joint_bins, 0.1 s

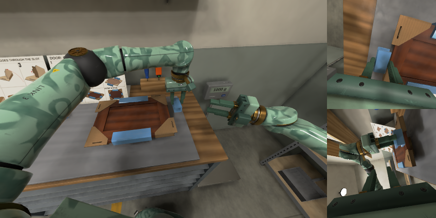R joints 63 57 -66 106 -30 46 -13, 479 -97 217, 9 100 0, -1 0 -100, 30. L joints 105 10 -97 69 131 -105 112, 560 35 149, 0 -1 -100, -35 94 -1, 36. Torso joints 305. Base. Head 12 45. Camera 158 16 493, 69 15 -71, 21 -98 0

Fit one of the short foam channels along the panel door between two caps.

128 128 128 128 128 128 128 70 126 127 128 127 125 130 127 81 128 128 128 128 128 128
